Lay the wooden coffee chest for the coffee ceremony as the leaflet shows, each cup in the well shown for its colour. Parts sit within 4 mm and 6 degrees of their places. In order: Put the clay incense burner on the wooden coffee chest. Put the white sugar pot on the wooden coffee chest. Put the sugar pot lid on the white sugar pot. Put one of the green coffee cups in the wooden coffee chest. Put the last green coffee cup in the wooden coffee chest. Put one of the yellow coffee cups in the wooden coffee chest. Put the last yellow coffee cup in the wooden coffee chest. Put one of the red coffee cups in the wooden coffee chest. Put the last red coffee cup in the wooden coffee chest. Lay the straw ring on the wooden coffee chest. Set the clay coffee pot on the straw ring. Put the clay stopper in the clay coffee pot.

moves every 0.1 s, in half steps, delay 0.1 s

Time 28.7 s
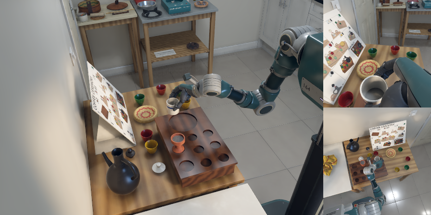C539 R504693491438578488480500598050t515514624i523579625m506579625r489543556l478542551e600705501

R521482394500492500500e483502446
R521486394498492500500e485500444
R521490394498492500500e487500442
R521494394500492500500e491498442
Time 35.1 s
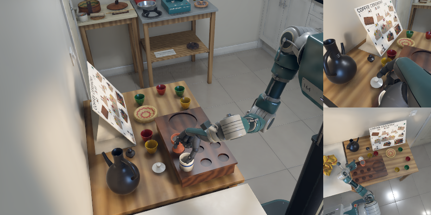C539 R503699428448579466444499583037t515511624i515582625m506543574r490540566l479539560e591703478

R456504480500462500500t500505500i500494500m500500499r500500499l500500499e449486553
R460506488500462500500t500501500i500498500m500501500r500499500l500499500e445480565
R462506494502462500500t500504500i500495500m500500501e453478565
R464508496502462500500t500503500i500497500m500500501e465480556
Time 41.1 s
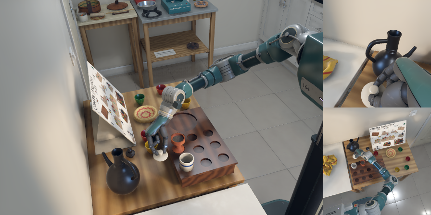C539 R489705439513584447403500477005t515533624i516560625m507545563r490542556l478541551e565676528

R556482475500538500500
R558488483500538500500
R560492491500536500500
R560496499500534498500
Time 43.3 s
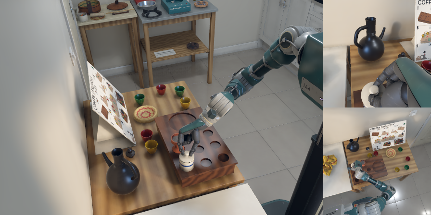C539 R512708438485584447404501528005t515533624i516560625m507545563r490542556l478541551e584691526

R502506498
R502504498
hold
hold
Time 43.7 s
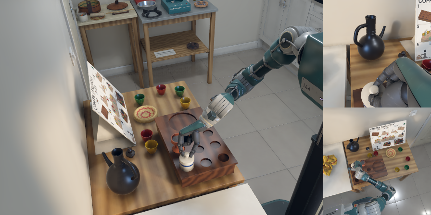C539 R512709438485584447404501528005t515533624i516560625m507545563r490542556l478541551e584691526

Rt501507498i501493498r500501500
R502496498t500502499i500498499
Rt500499500i500501500r500499500
Rt500499500i500501500r500499500
Rt500498500i500502500
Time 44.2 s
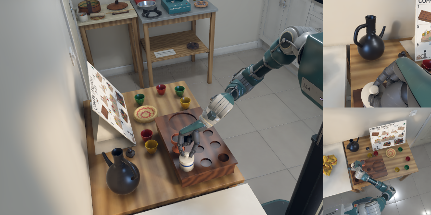C539 R512709438485584447404501528007t515531624i515562625m507545563r490542556l478541551e584691525

R504496500t500498500i500502500
R504480502t500494500i500506500m500500502r500500501l500499501
R504464506t500489500i499511500r500500502l501498503e484486512
R504450506t500486500i499514500m500499507r500499506l501498505
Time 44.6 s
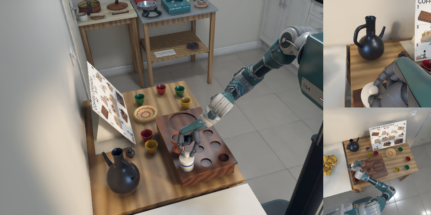C539 R512705438485584447404501528016t515526624i515568625m507545564r490541557l478540552e583690526

R504446504m500500506r500499505
R504464502m500500506
Rm500499505r500500502l500500502
R504498498m500499504r500500502
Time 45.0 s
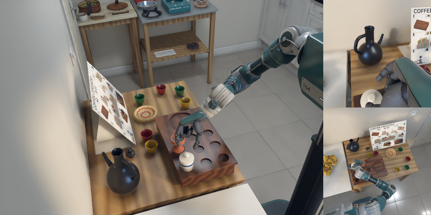C539 R513698439485584447404501528031t515515624i514578625m507545570r490540562l479539556e580688527

Rr500500502l500500502
hold
Rt500497501i501505501m499500505r500500501
Rt500489502i504512502m498505523r500500501
Rt500480500i505522500m498528544r500500501
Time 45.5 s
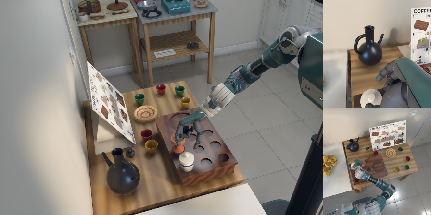C539 R513697439485584447404501528034t515513624i515581626m506543576r490540564l478539558e580688526

Rt501477499i507521499m500552545r500500501l501500501
Rt501483498i504511499m502553529r500500501
Ri504506498m501535508
Rm501519500
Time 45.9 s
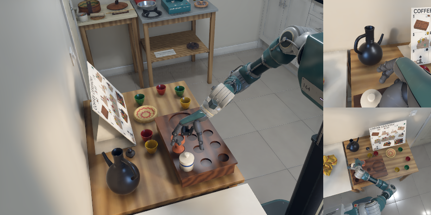C539 R513697439485584447404501528096t515489623i523603625m506597626r490540566l479539559e580688526

hold
hold
hold
R498488510498502500500t499504501i500502499m500498500
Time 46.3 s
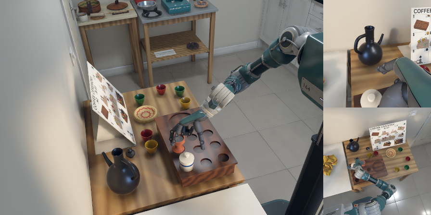C539 R513697439485584447404501528096t516488623i524601626m507606625r490540566l479539559e580688526

R492478528498506502500t499508501i500498499m500494500
R483482556498514504500
R475492578498522504500i500499499m500494500
R471502592496526504500t500504501i500501500m500498501e533476556
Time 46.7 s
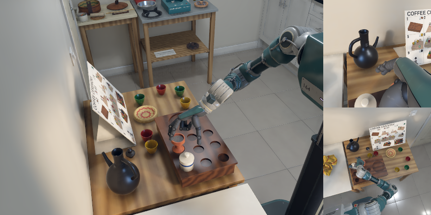C539 R509694450479582447407499537089t515496624i523599625m506600625r490540566l479539559e583686533

R469508598496528506500t500501500i500498500m500497500e539474560
R467514600496528506500
R467516600496528506500t500499500
R467518600496528506500
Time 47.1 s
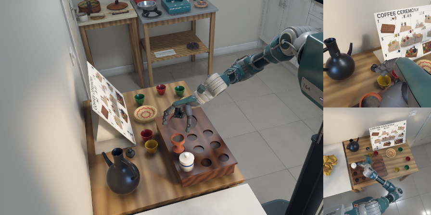C539 R502696469467580450415498552085t515497624i523597625m506598625r490540566l479539559e591681544

R467520600496528508500e538484534
R467522600496528508500e532484528
R467524598496528506500
R467524598496528506500
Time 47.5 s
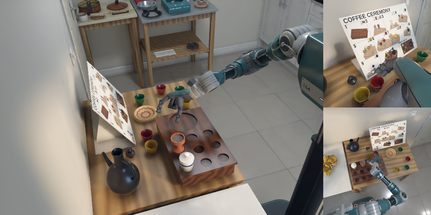C539 R494701491453576455427496569086t515496625i523597625m506597625r490540566l479539559e598678549

R467526598496528506500
R467526596496528506500e514504500
R467528596496528506500e508504498
R467526598498528506500e502508492
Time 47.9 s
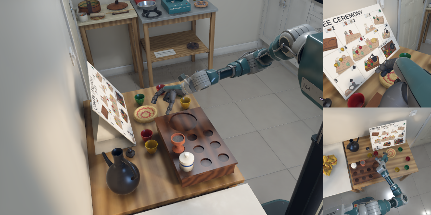C539 R485707515441572464445496583086t515496625i523597625m506597625r490540566l479539559e602679549

R467528596496526506500e498512488
R465528594496526506500e490514484
R465530594496528506500e484516480
R467530594496528506500e476514478
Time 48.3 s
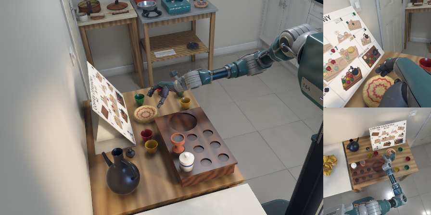C539 R478713534433569473459497591086t515496625i523597625m506597625r490540566l479539559e600682546

R465532592496528506500e470514474
R465532592496528506500e462512470
R465534590498526506500e454510468
R467534580498524506500e450506469
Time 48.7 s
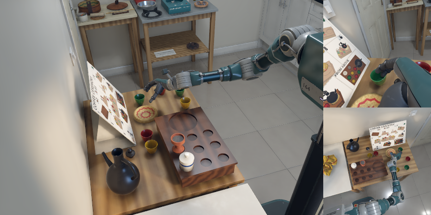C539 R469720555426565485478499598086t515496625i523597625m506597625r490540566l479539559e593684540

R471530566498520504500
R476526546498514502500
R484520528498510502500
R492510512500506502500
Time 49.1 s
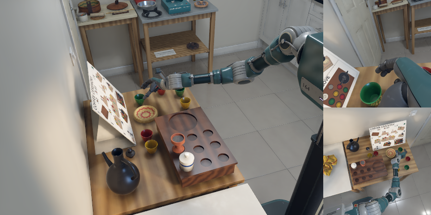C539 R463727570423563493491500600086t515496625i523597625m506597625r490540566l479539559e584685535

hold
hold
hold
R492520498t500505500i500493500m500494500
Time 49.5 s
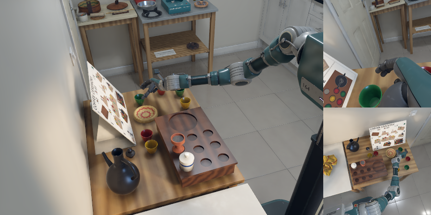C539 R462727570422563494493500600086t515496625i523597625m506597625r490540566l479539559e583685534

R482542496t500511500i500488500m500488500
R478546494t500511500i500487500m500488500
R484534496t500510499i500487500m500488500
R494518498t500510500i500488500m500488500
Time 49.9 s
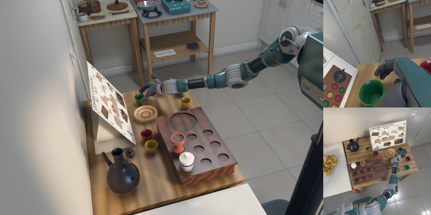C539 R458735570422563494492500600064t515507625i523585625m506586625r490540566l479539559e575684528

Rt500511500i500495500m500490500
Rt500504500i500495500m500495500
Rt500501500i500499500m500501500
Rt500504500i500496500m500498500r500500499l500500499
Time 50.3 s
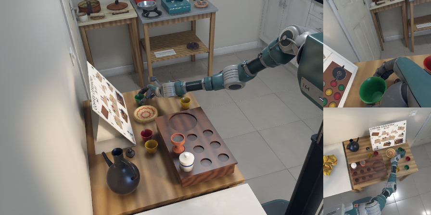C539 R458737570422563494493500600050t515512625i524578625m506577625r490540566l479539559e574684527

Rt501510499i500495499m500496499r500500497l500500497
Rt501511499m500495499
Rt501513498i499493499m500494498r500500497
Ri499492500m500494499r500500497l501501497
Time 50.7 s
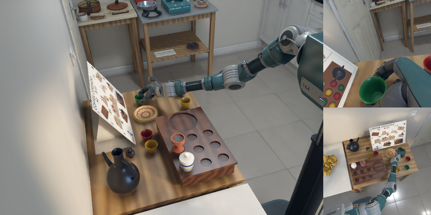C539 R457737570422563494493500600048t515513624i524577625m506577625r490540563l479539557e574684527

Rt501512499
Ri499492499r500500497
R504496498r500501497l500500498
hold
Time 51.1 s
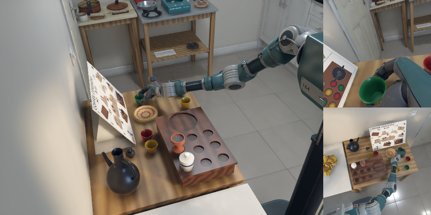C539 R457737570422563494493500600048t515513624i524576626m506576625r490540560l479540554e574684527

R504496498i500494499r500501497l500500498
hold
hold
R504484496i499493499r500501499l500501499
R508468494
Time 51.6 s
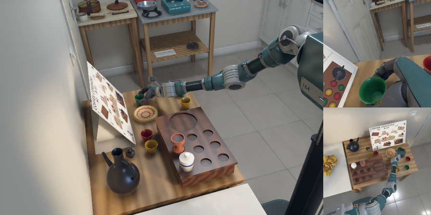C539 R458736570422563494493500600048t515513624i524576625m506576625r490542557l479540552e575685528

R516450488
R526442478e538502532
R540436462500502500500e550506531
R553438445e560514525
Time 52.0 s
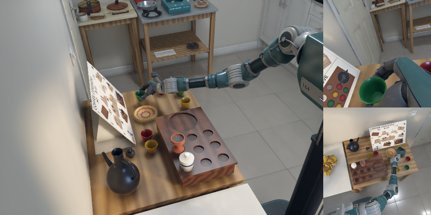C539 R461727567422563495493500600048t515513624i524576625m506576625r490542556l478541551e584686533

R563446433e564518515
R567456427500502500500e560518505
R571466425e558520497
R573472423500502500500e556522493
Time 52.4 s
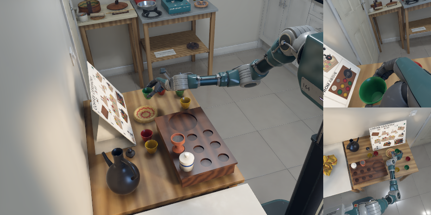C539 R474716552422563496495500600048t515513624i524576625m506576625r490542556l478541551e598690535

R573476421e554522487
R575480421500502502500e552520481
R575486421e550520477
R575490419500502500500e548520475
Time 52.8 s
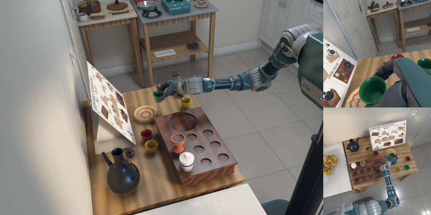C539 R492711534422563497496500600048t515513624i524576625m506576625r490542556l478541551e610695531

R575492419e546520472
R575492419500502500500e546518468
R575496419500504500500e546516466
R575498419e544516464
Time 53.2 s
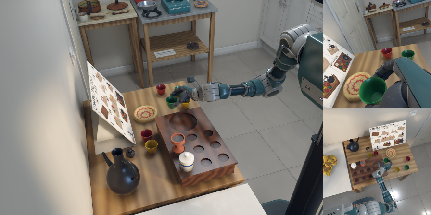C539 R508710517422563499498500600048t515513624i524576625m506576625r490542556l478541551e619699525

R573500419e546516462
R575502419500502500500e546512460
R575504417e546510458
R573508419500502502500e546508458
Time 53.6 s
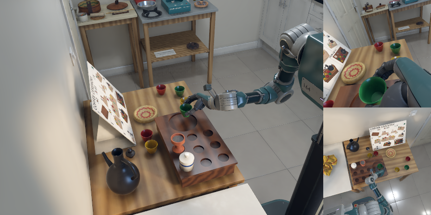C539 R523710500423563500500500600048t515513624i524576625m506576625r490542556l478541551e629702516

R567510425500502502500e542506462
R559510435500502500500e526500478
R549510445e510498496
R540512456e508498498
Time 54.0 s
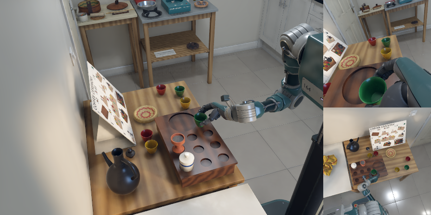C539 R535712488422563501501500600048t515513624i524576625m506576625r490542556l478541551e635702511

R530514468e510500492
R520514478500500500500t502513499r499501499l500501500e510500492
R510508488
hold
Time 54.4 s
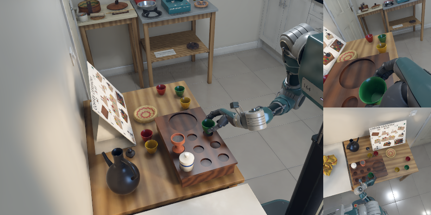C539 R540715482422563501501500600048t515513625i524576625m506575625r490543556l478541551e637702509

hold
R502500498
hold
R500500498
R498504500
R498508500
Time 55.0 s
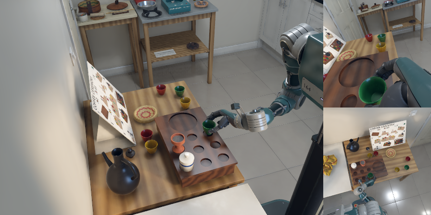C539 R540715482422563501501500600048t515513625i524576625m506575625r490543556l478542551e637702509

R500510498
R502510498
R502510498
R502510498
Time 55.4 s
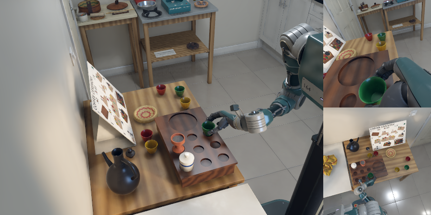C539 R540717482422563501501500600048t515513625i524576625m506575625r490543556l478542551e637702509

R502510498
R502508500
hold
hold
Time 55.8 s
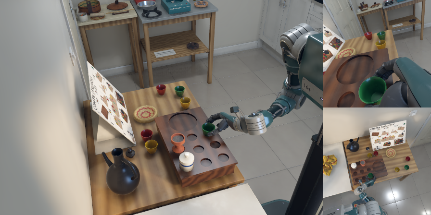C539 R540719482422563501501500600048t516513625i524576625m506575625r490543556l478542551e638702510

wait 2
R500500498
R500504498
hold
R500502498
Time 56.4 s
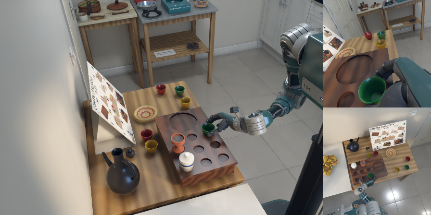C539 R540719482422563501501500600048t516513625i524576625m506575625r490543556l478542551e638702509

Rt499513498m500496499
hold
Rt499510499i499495499m500497499
Rt500503500i500498500m500499500
R500500498t500499500i500501500m500501500
Rt500499500i500501500m500501500
Rt500498500i500502500m500502500
Rt500498500i500502500m500503500
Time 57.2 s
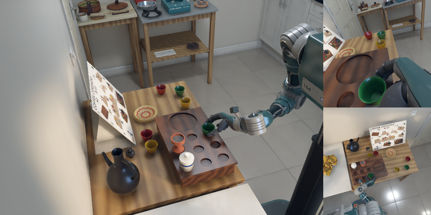C539 R540719482422563501501500600053t516510624i524578625m507578625r490543556l478542551e638702509

R500496498t500494500i500507500m500507500r500499501l500499501
R502482500t500490500i500512500m500513500r500499502l500500503
R502466504t499486500i500516500m500516500r500498506l501498505
R494450520i500513500m500514500r500499504l501499503e486498512
R480442540t499495500r501497504l501498505e476498524
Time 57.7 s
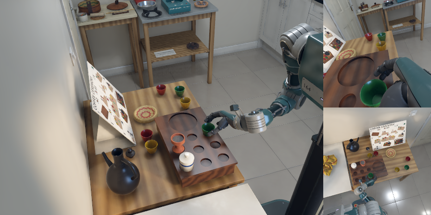C539 R540713484422563501501500600082t515497625i524594626m507594625r490541561l478540555e637702510

R465454564r501498503e474492540
R457474582r500499503l501499503e479486552
R457492592r500500502l500500502e487478560
R461502596500500498500r500500502e493472562
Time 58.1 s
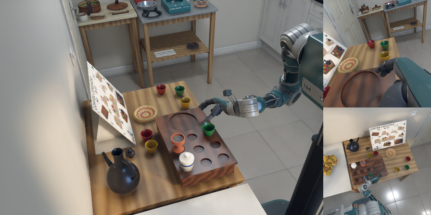C539 R532706498422563501501500600086t515496625i524597626m507597625r490539564l479539559e633699521

R467508598r500500502l500500501e499468562
R469510598r500501501e503466560
R473514600r500501501e507464556
R475516600502502500500e507464550
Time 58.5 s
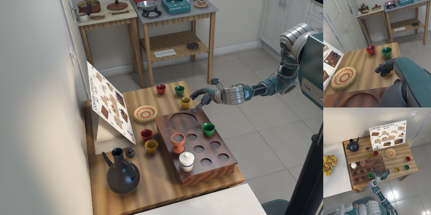C539 R524709522423564500501500600086t515496625i524597626m507597625r490540565l479539560e633692533

R479518600e508464546
R481520600e508464542
R485520600500500498500e508466540
R487520602e506466536
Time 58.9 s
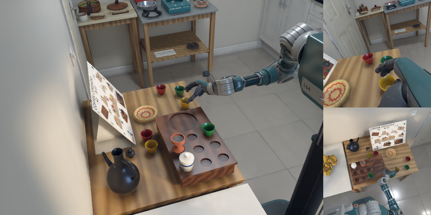C539 R519713544423564501501500600086t515496625i524597626m507597625r490540566l479539560e635685543

R491522602e504468532
R493524602e502470528
R497526600e500474526
R501528598e498476522
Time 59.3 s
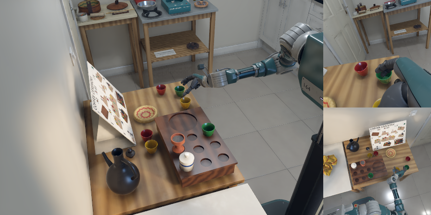C539 R517719566424565501501500600086t515496625i524597626m507597625r490540566l479539560e636678549

R507530586e498480516
R509530572500502498500
R507530548
R500526526
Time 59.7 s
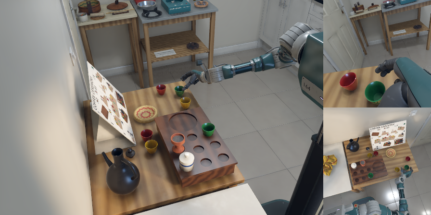C539 R518725582424565501502501600086t515496625i524597626m507597625r490540566l479539560e635675551

R500516508502500500500
hold
R500500498
hold
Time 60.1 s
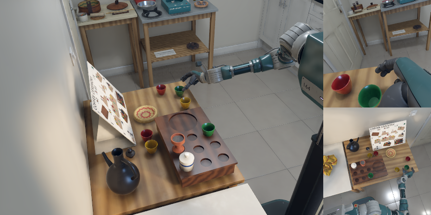C539 R518728584424565501501500600086t515496625i524597626m507597625r490540566l479539560e635677550

R498502498t500502500i500498500m500497500
R490520498t500508500i500492500m500492500
R482540498t500511500i500489500m500488500e470520490
R478546496t500510500i500489500m500488500
